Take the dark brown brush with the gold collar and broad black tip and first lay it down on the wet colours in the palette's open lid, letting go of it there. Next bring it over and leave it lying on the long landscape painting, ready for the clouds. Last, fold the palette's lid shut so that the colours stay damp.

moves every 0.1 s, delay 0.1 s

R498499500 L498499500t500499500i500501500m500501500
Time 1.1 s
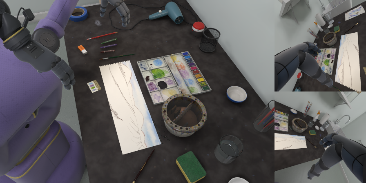C553 R445621353500600501589500454082t517489604i526592607m507592607e396595295 L480631432500600500411500546082t517511604i526408607m507408607e433635494

L500504495498502498500t500489501i500512500m500512500
L504511488496505495500
L506515482494508493500t500485501i500512500m500512500e517526499
R499499499 L506516480494509492500t500487500i500511500m500511500e500516503
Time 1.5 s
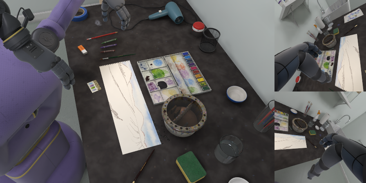C553 R445621353500600501589501454082t517489604i526592607m507592607e396595295 L482635427505600494415507552065t517500605i526419607m507419607e438642494

R498498499 L505516481494508492500t500487500i500512500m500512500e484505507
L506518481493508492500t500487500i500512500m500512500
L508521477492510491500t500488500i500512500m500512500
L509524474491511489500t500496500i500506500m500506500
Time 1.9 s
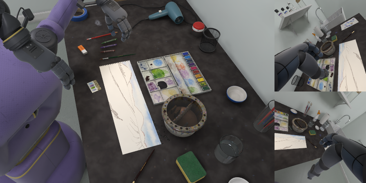C553 R445621353500600501589501454082t517489604i526592607m507592607e396595295 L486644418516597483424523561036t517485606i526433607m507433607e431644497

L510525473490512489500t500498499i500503499m500501499
L510525471490511489500t500498500i500505500m500505500
L510527465492509491500
L508527460496506495500t500497500
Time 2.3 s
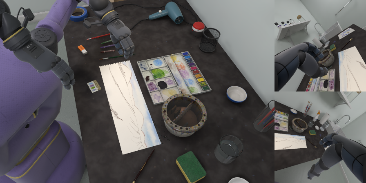C553 R445621353500600501589501454082t517489604i526592607m507592607e396595295 L491656405527591468439542568027t517482605i526439607m507439607e430646497

L505522456501501501500t499500500i500501500m500501500
L503517455505496505500t500496499i500503499m500502499
L503513456507493507500t500499500i500502500m500501500e575531453
L503512457508491508500t501496499i500504499m500502499e569526444
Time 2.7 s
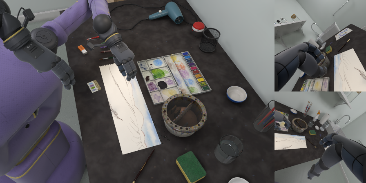C553 R445621353500600501589501454082t517489604i526592607m507592607e396595295 L494665386522594473435534568022t517479605i526442606m507442606e457656484

L502511455509491508500t501493499i500505498m500503499
L502513452509490509500t500500501i500499500m500499500
L501514449509490509500
L501515448508491506500
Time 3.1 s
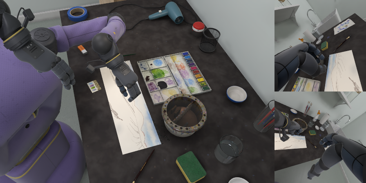C553 R445621352500600501589501454082t517489604i526592607m507592607e396595295 L495671366511599488422516560019t517477605i526443606m507443606e480662455

L501514448504492502500
L500514449498495495500e512507449
L499513451494497489500e506509459
L499512454491498486500
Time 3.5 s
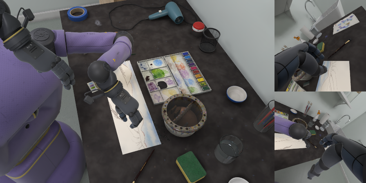C553 R445621352500600501589501454082t517489604i526592607m507592607e396595295 L496678344518598489418521553022t517479606i526441606m507441606e486665431

L499513456490499485500
L499520456491500486500
L501526459493500489500
L501529467495500493500e495519478
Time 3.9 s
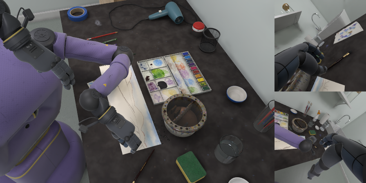C553 R445621352500600501589501454082t517489604i526592607m507592607e396595295 L497686325536591478423542548022t517479606i526441606m507441606e485673418

L502528476e495515484
L502524483e495513489
L501516489
L499507495
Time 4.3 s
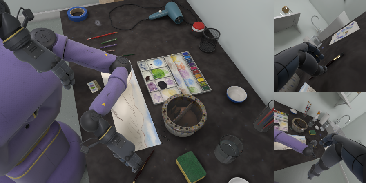C553 R445621353500600501589501454082t517489604i526592607m507592607e396595295 L499697317538589476424545547022t517479606i526441606m507441606e483678412

hold
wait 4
L498497501
hold
hold
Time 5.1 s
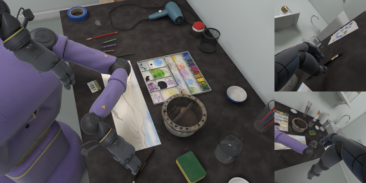C553 R445621352500600501589501454082t517489604i526592607m507592607e396595295 L498697317538589476424545547022t517479606i526441606m507441606e483679412

hold
Lt499496500i500496500m500496500
Lt500490498i500495501m500495501
Li500495501m500495501
Lt501490497i500495501m500495501
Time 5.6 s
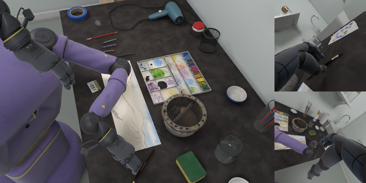C553 R445621352500600501589501454082t517489604i526592607m507592607e396595295 L498697317538589476424545547019t517472605i526437607m507437607e483679412

Lt502490497i500495501m500495501
Lt502491497i500495501m500495501
Lt502491496i500495500m500495500
Lt502491496i500494501m500494501
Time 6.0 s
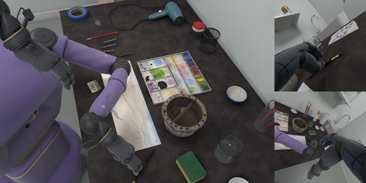C553 R445621352500600501589501454082t517489604i526592607m507592607e396595295 L498697317538589476424545547014t518462602i526431608m507431608e483679412

Lt501492496i500494500m500494500
Lt501493497i500494500m500494500
Lt501494497i500494500m500494500
Lt501495498i500494500m500494500
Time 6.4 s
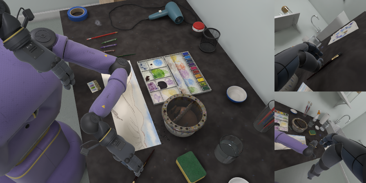C553 R445621352500600501589501454082t517489604i526592607m507592607e396595295 L498697317538589476424545547013t520453598i526424608m507424608e483679412

L500500500t501495498i500494500m500494500
L502505501t501495498i500494500m500494500
L503510503t501495498i500495500m500495500
L504513504i500495499m500495499
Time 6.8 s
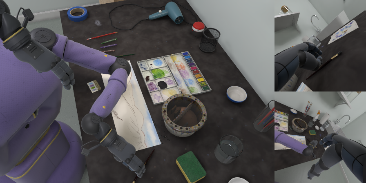C553 R445621352500600501589501454082t517489604i526592607m507592607e396595295 L499700317538589476424545547014t521447595i526417608m507417608e483680413

L504511503
L502507502500499500500i500497499m500497499
Li500496499m500496499
Li500497499m500497499
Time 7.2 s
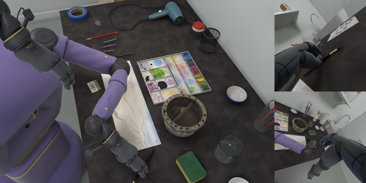C553 R445621352500600501589501454082t517489604i526592607m507592607e396595295 L501703318538589477424545547016t521445594i526413607m507413607e482682414

hold
L499499500
L499504500
L499510500
L499512500t500501500e499504501
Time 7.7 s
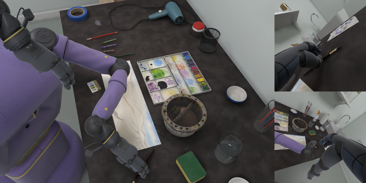C553 R445621352500600501589501454082t517489604i526592607m507592607e396595295 L501705318539589477424545547018t522445595i526411606m507411606e482683414

L499510500t500503501
L499504500
hold
hold
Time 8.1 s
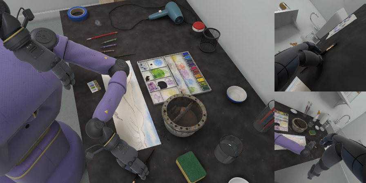C553 R445621352500600501589501454082t517489604i526592607m507592607e396595295 L501708318539589476424545547018t522445593i526411606m507411606e482684414

L499499500t500503501
L499497500
hold
Lt500503501
hold
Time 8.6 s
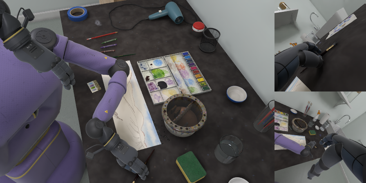C553 R445621352500600501589501454082t517489604i526592607m507592607e396595295 L501708318539589477424545547020t522447594i526411606m507411606e482684414

hold
Lt500501501i500506501m500506501
Lt500498500
Lt503497500
Lt506498501i500506501m500506501
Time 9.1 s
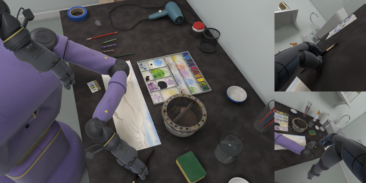C553 R445621352500600501589501454082t517489604i526592607m507592607e396595295 L501708318539589477424545547015t522447594i526416607m507416607e482683414

L499498501t509499500i500506500m500506500
Lt506500500i500506500m500506500
L499498500i500506500m500506500
Li500506500m500506500
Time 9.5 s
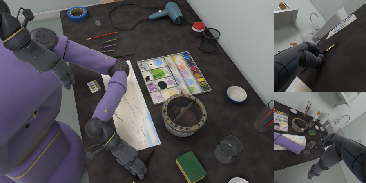C553 R445621352500600501589501454082t517489604i526592607m507592607e396595295 L501708318539589477424545547008t530446594i526422608m507422608e482683414

Li500506500m500506500
Lt497501501i500506500m500506500
Lt493502501i500505499m500505499
Lt491502501i500505499m500505499
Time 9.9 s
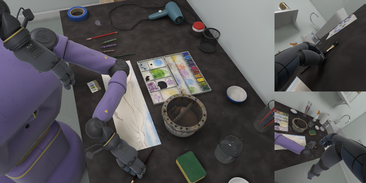C553 R445621352500600501589501454082t517489604i526592607m507592607e396595295 L501707318539589476424545547003t529446595i526428608m507428608e482683414

Lt494502501i500505499m500505499
Lt500503501i500505499m500505499
Lt505504501i500505499m500505499
L499499500500500500500t507501499i500505499m500505499
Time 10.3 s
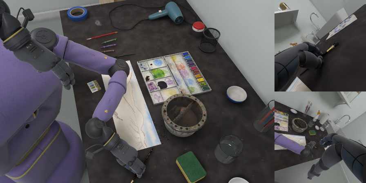C553 R445621352500600501589501454082t517489604i526592607m507592607e396595295 L501707318539589476424545547002t523449596i526431607m507431607e482683414

L499498500t507497497i500505499m500505499
L499497500t503495497i500505499m500505499
L499495501t498496499
L499492501
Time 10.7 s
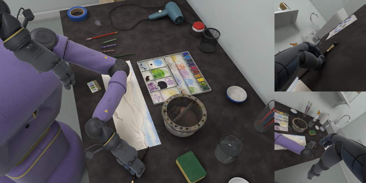C553 R445621352500600501589501454082t517489604i526592607m507592607e396595295 L501707318539589476424545547001t529449595i526433606m507433606e482683414

L499487500
L499484500
L499481500t497496498i500503500m500503500
L499480500t497495498i500503501m500503501
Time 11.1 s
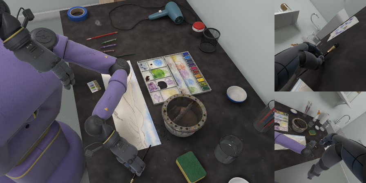C553 R445621352500600501589501454082t517489604i526592607m507592607e396595295 L501702318539589476424545547001t527449596i526433606m507433606e483681414

L499486500t497496498i500502501m500502501
Li500503500m500503500
L499498500t498495498i500505499m500505499
Lt499495497
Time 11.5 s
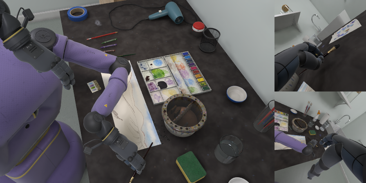C553 R445621352500600501589501454082t517489604i526592607m507592607e396595295 L501698318539589476424545547001t525449597i526432608m507432608e483679414

L499496501
L501487506500499500500e503491503
L503475512500498500500e505485506
L504465517501497500500e505482509
